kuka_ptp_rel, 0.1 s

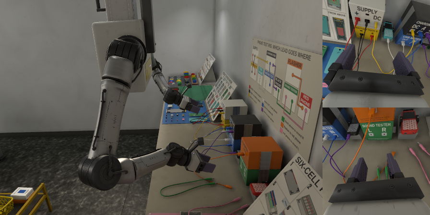R joints -17 39 -41 116 -48 -37 -104, 336 -188 92, 88 20 -43, 22 -97 0, 50. L joints -3 62 -60 131 -46 -62 -83, 325 277 167, 90 -1 -43, -1 -100 0, 94. Torso joints 527. Base. Camera 218 -995 681, -8 93 -37, 100 6 -6

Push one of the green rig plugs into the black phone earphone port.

R: PTP_REL {A1 -0.88, A2 -0.16, A3 0.39, A4 -0.87, A5 -1.94, A6 1.31, A7 1.37}
